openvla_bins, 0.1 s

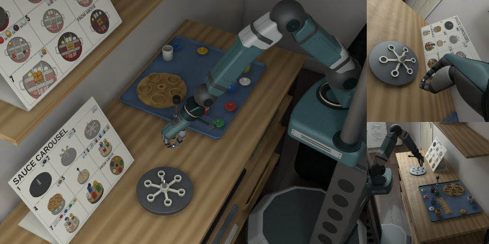R -35 77 1764, -3 58 81, -93 28 -24, 4, tips 15 32 125, 16 57 126, 7 45 65. Base. Camera 1473, 0 -69 -73

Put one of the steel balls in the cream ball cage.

118 143 120 124 129 128 0 128 128 128 128 128 128 128 128 128 128 128 128
